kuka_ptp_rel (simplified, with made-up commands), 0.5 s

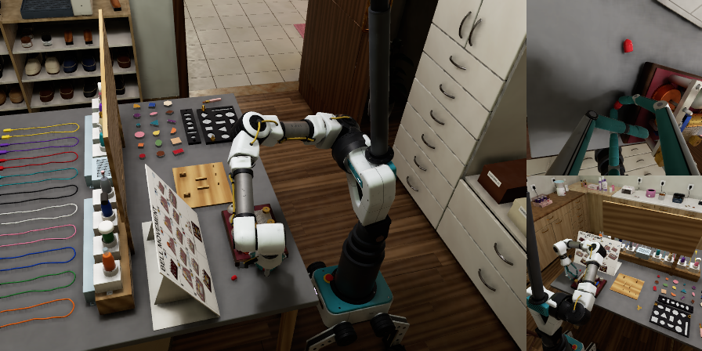R joints 124 -8 -111 79 -62 91 7, 446 135 10, -10 -32 -94, -28 -90 34, 43, tips 0 54 155, 15 8 199, -11 6 199. Torso joints 177. Base. Camera 758 982 1228, -23 -71 -67, -96 26 6

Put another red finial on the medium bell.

PTP_REL {A1 0.20, A2 -1.81, A3 0.55, A4 -2.87, A5 0.67, A6 1.18, A7 -0.78}
GRIP(27.7)
SET_index({index_x -0.1, index_y -0.9, index_z -0.9})
